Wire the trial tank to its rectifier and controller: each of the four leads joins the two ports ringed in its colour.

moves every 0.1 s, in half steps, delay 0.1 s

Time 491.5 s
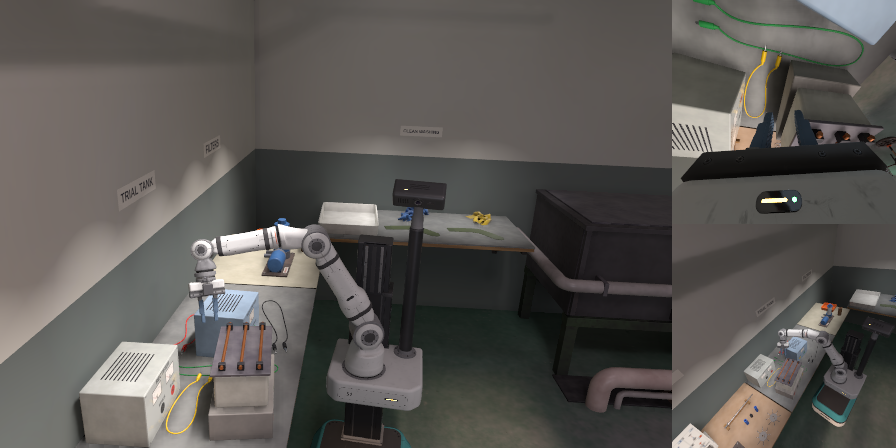C518 R407713619516593466594497535030e488649654

R484608491501512491500
R490604493500512493500
R495596494500510493500
R501578496501508496500
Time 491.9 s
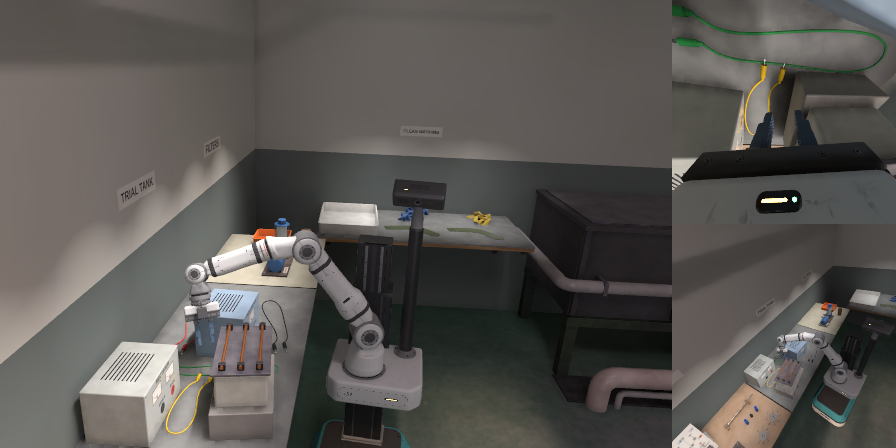C518 R404736617519592465596491527030e481654652

R502562497501506496500
R507544498
R506530499501504498500
hold
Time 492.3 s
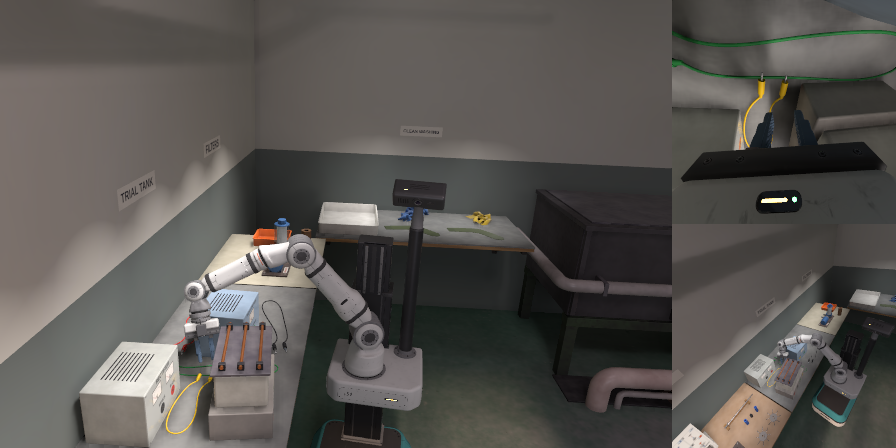C518 R405746616520591464596488524030e478656652

R503504500
hold
hold
hold
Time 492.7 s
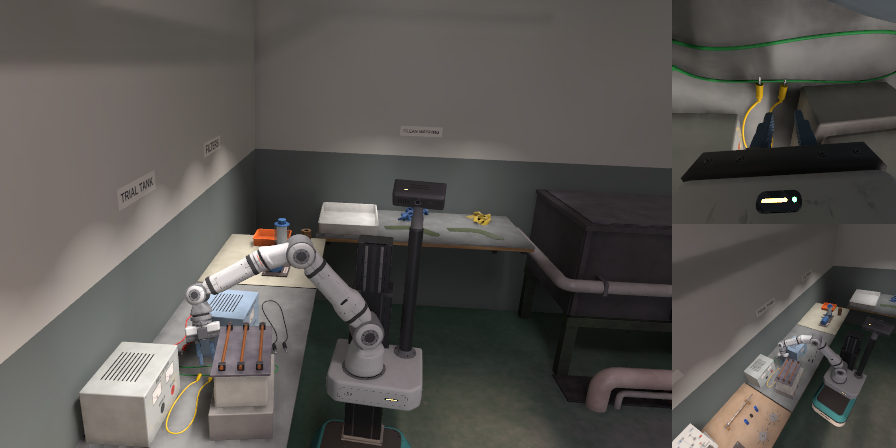C518 R405747616520591465597488523030e478656652

R500514500500500500495
R504532498500502500500
R507546498
R508550499500504500500
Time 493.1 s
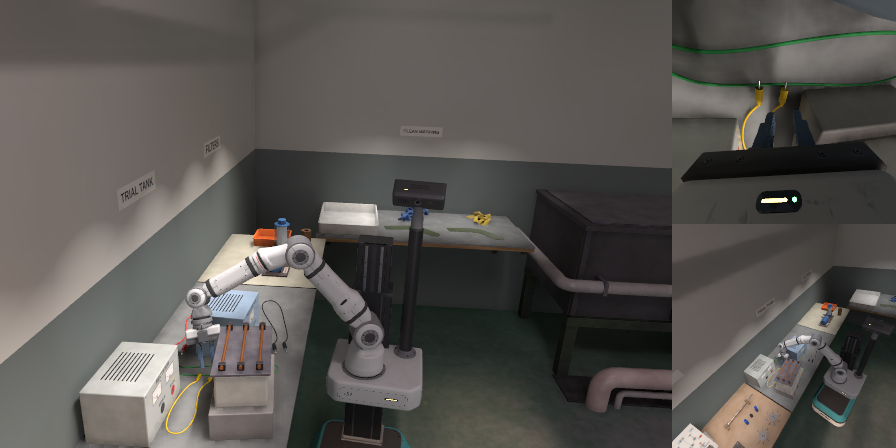C518 R406754616519591464597488522025e477657651

R507546500
R506540499
R503528500
R501520498
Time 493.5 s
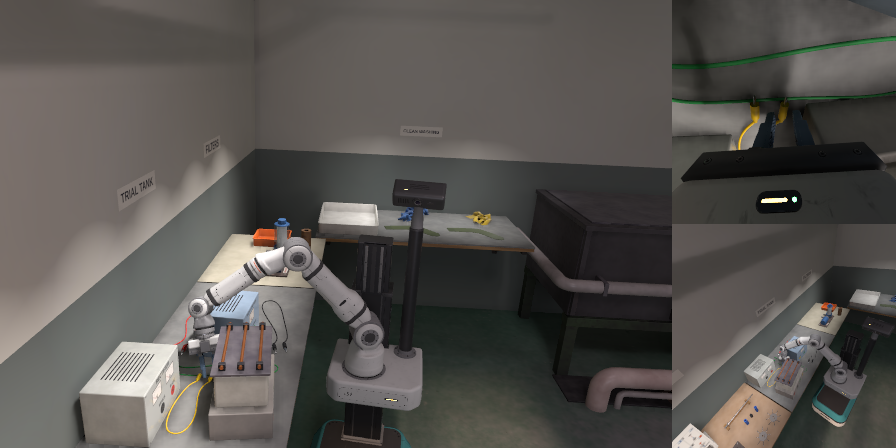C518 R407761616519591464597488520025e475659651

hold
R500504500
hold
R500504500500500500476
hold
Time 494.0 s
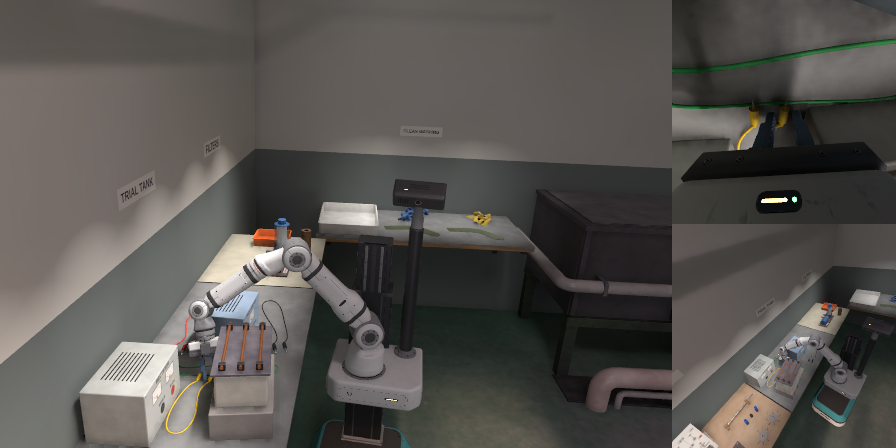C518 R407761616518591464597489520025e475659651

hold
hold
hold
hold
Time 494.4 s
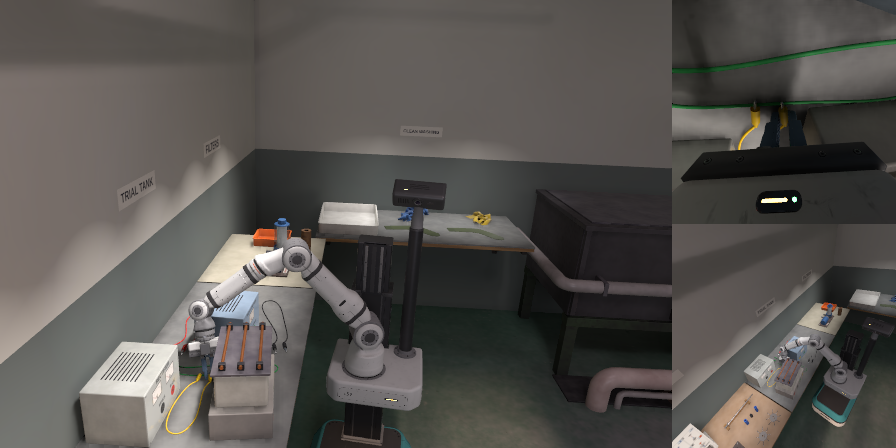C518 R407761616518591464597489520011e475659651

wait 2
R496486505501492498500
R491472513500484500500
R480472517498468503500
R475482521496452505500
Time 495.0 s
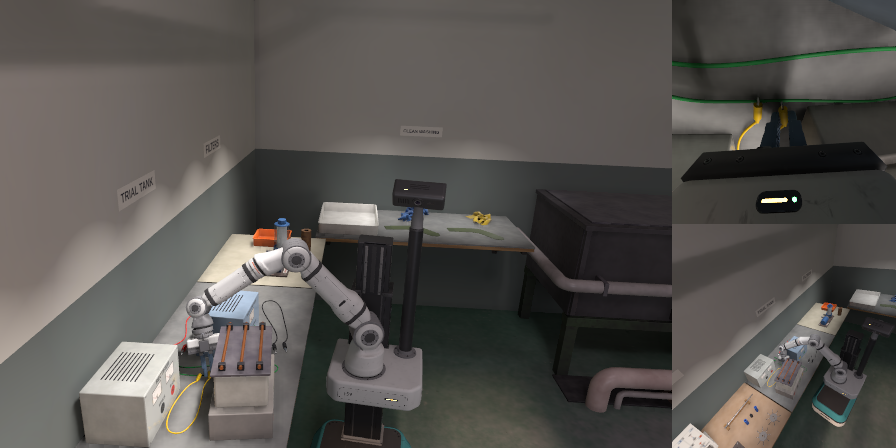C518 R404757618523591466593490536011e474660651

R470492520498444506500
R470494520498442506500
R471494519496442505500
R473498517496440505500
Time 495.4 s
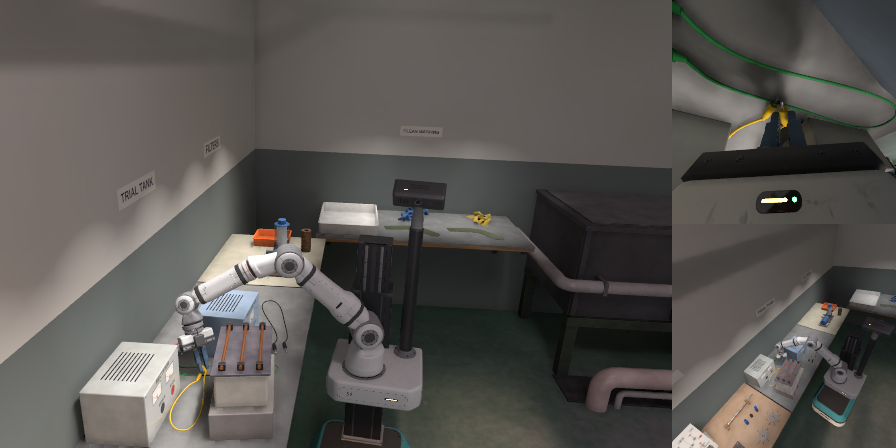C518 R399756622530592474575494566011e467667651

R473500513498442503500
R476500510496442502500
R476504510496442502500
R476504510496440502500
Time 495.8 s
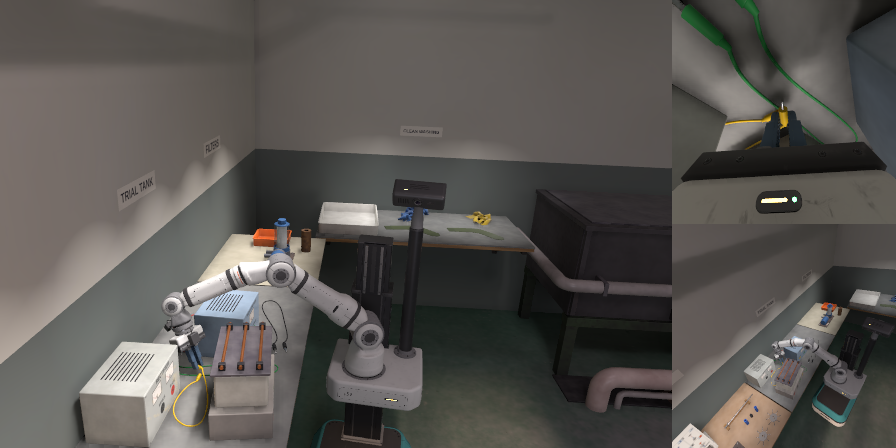C518 R393756625537592487537498593011e460675648

R477504508497442500500
R476506505497444500500
R481510506497452500500
R485514504497462500500
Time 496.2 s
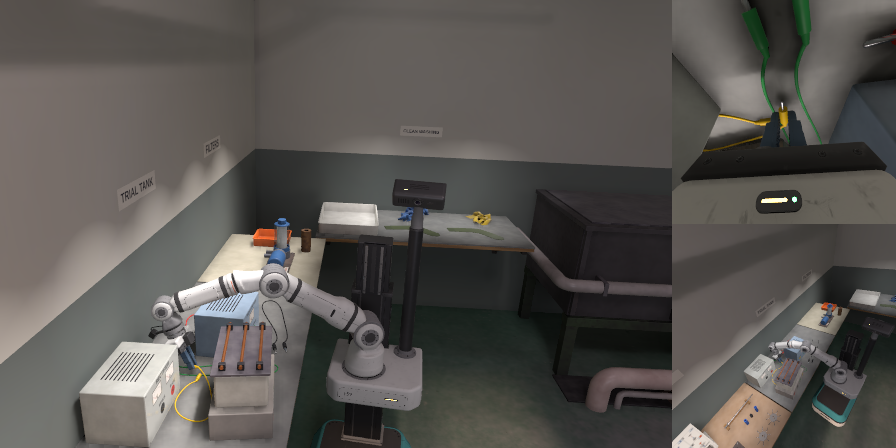C518 R389758626539592499504500600011e455683645

R490520503500478500500
R496520502500490500510
R500514500500498500508
hold
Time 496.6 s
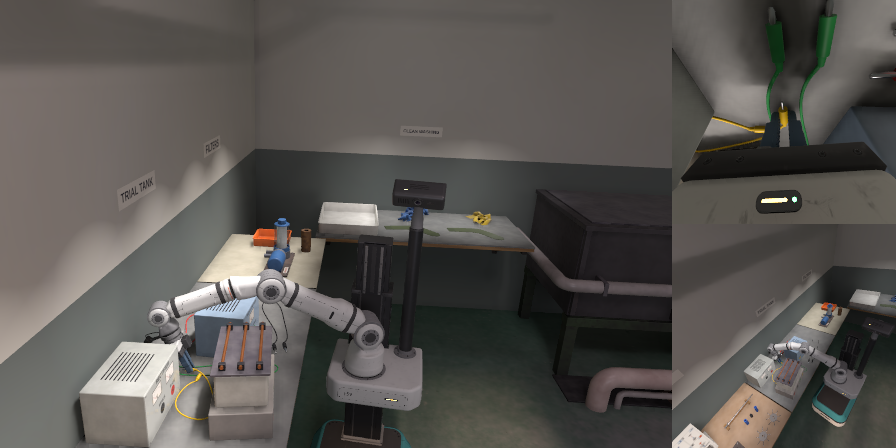C518 R388761626539592502494500600015e454686644

hold
R500500500500500503500
R500500500500500510500
R500500500499500519500
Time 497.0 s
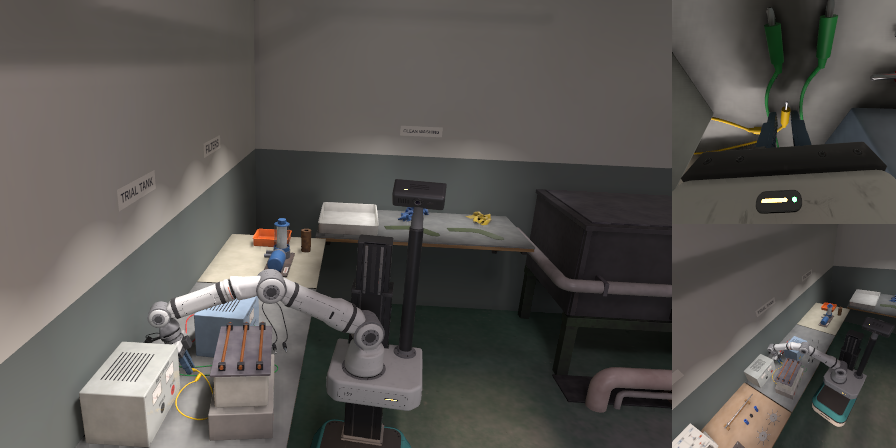C518 R388762626535594502494500600019e455685644

R502500501497500528500
R502502501497500535500
R503502500499500539500
R501500498499500539500
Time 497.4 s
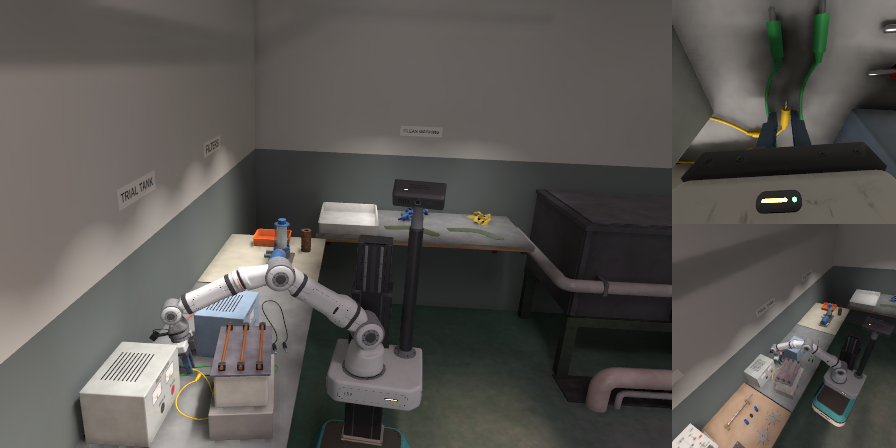C518 R388762626515599501494500600019e464671645

R500500500499500539500
R499500502498500540500
R502498501496500539500
R503498500497500538500
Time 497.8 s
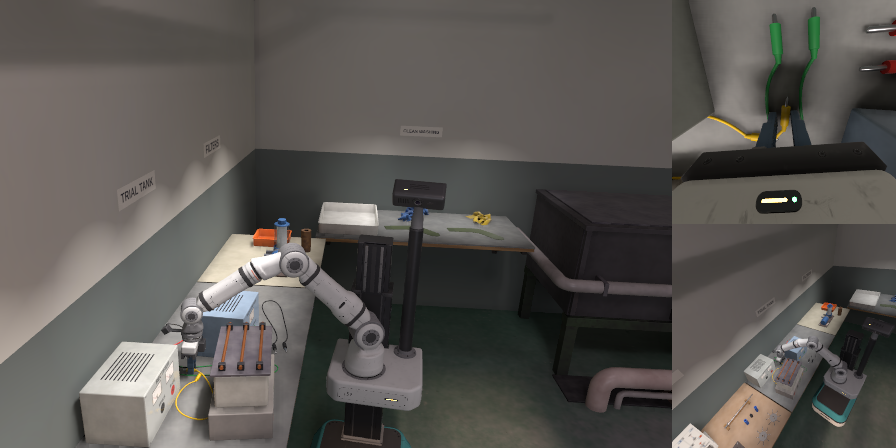C518 R389762626485599499494500600019e475660646

R501498498498500533500
R501498498499500529500
R500500500499500522500
R500504500498500513481
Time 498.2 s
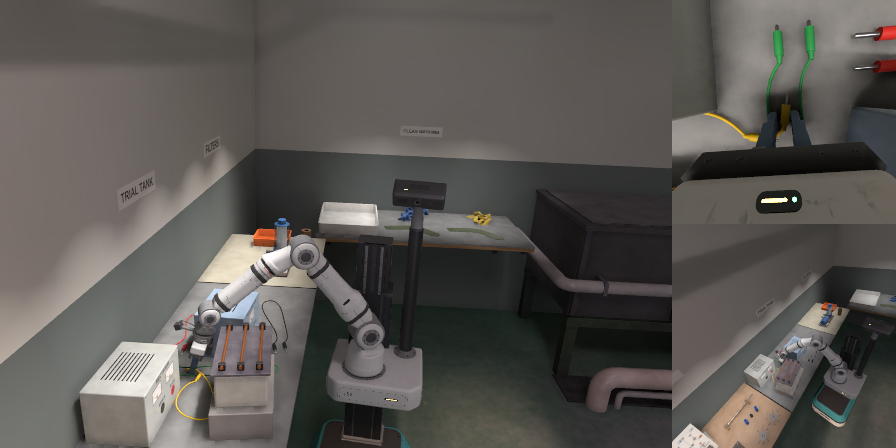C518 R389762626467594498494500600019e482654647

hold
hold
hold
hold
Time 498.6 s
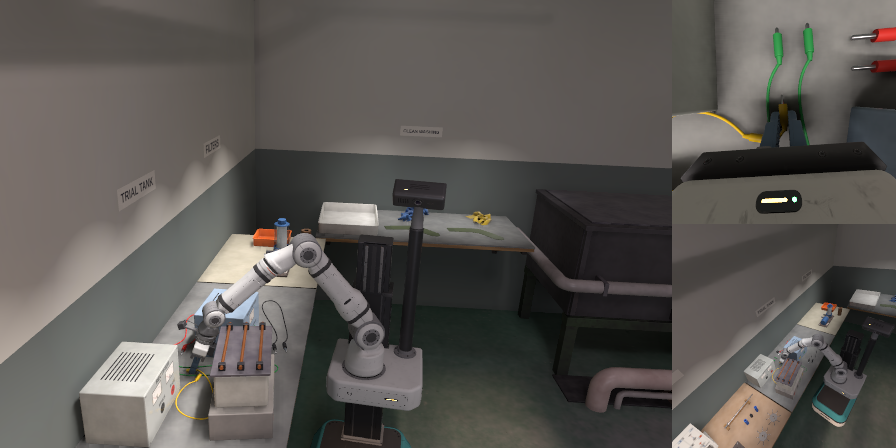C518 R389762626466594498494500600011e483653647

R500504500500500500500
hold
hold
R488486499
R480462497
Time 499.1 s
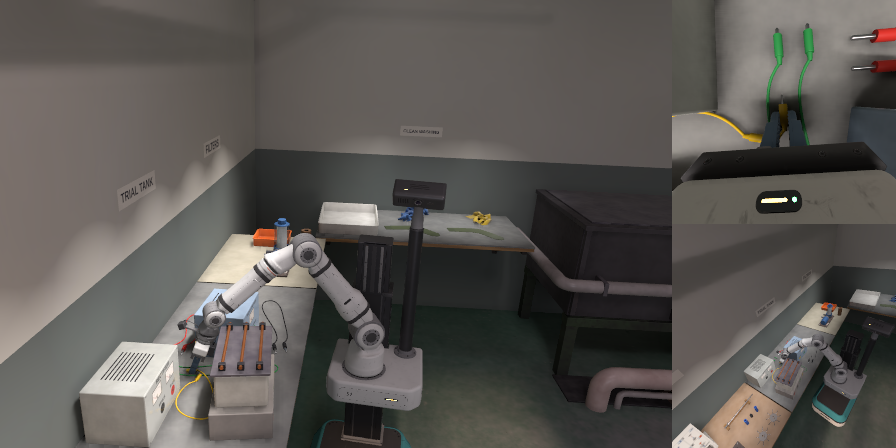C518 R389762626465594498494500600011e483654647

R482424494
R499396492
R520380500500494500500
R541380515500488500500
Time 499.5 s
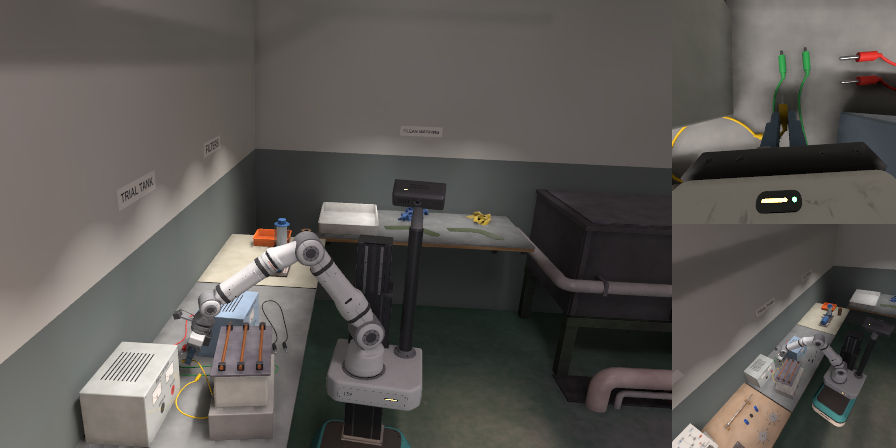C518 R387743625466594497493500600011e490649649

R565396537500482500500
R584416548500478500500
R605442542501476498500
R622460529501476498500
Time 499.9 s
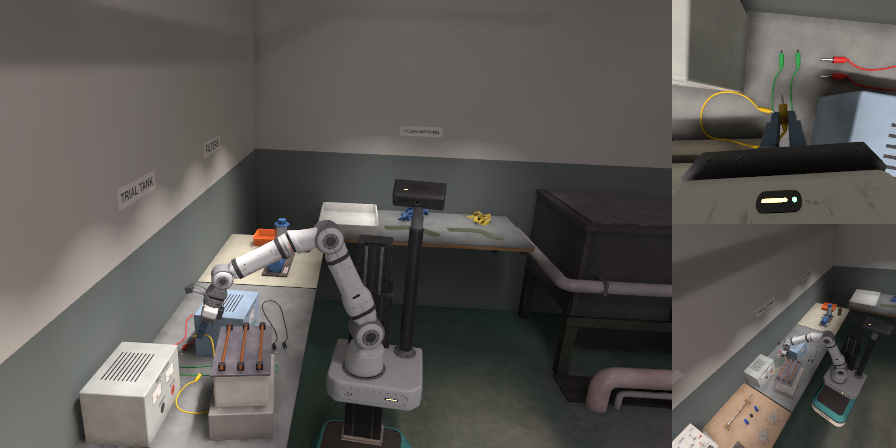C518 R400726632466594493481501598011e510639656

R633480515501480498500
R632496509500486500500
R619522513500496500500
R604544521501506498500
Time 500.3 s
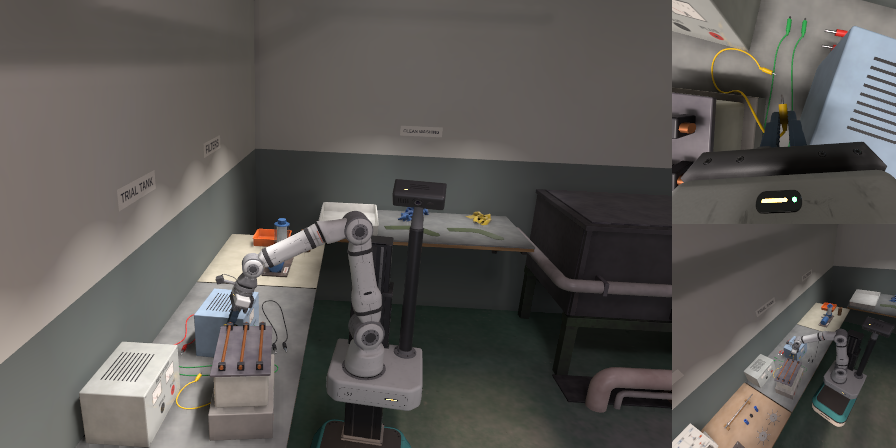C518 R426723635466593489469500595011e534635661

R573574526500524497500
R544592525500538497500
R520592517500546500500
R507576507500544500500
